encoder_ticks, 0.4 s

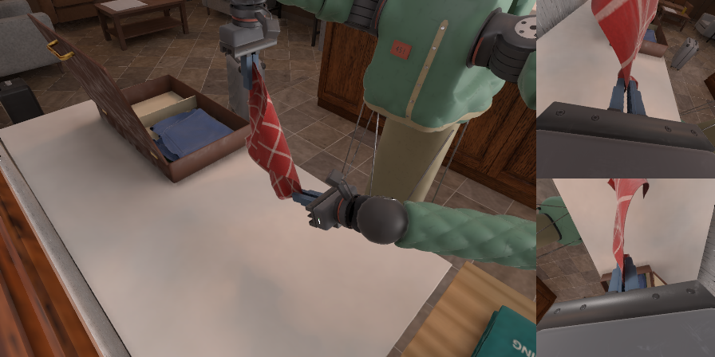R joints 110 39 -93 107 107 -95 -21, 717 -105 422, 0 0 -100, 100 -1 0, 2. L joints 65 52 -74 110 127 -42 -60, 725 70 211, -1 -92 -39, -100 1 0, 7. Torso joints 685. Base. Camera 1146 393 736, -52 -53 -67, -72 69 1
3301,2492,991,3268,3267,972,1807,2,2792,2645,1209,3298,3496,1570,1366,7,685,0,0,2048

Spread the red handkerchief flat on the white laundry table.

3301,2493,992,3268,3268,972,1806,0,2735,2644,1249,3288,3562,1586,1284,29,684,0,0,2048
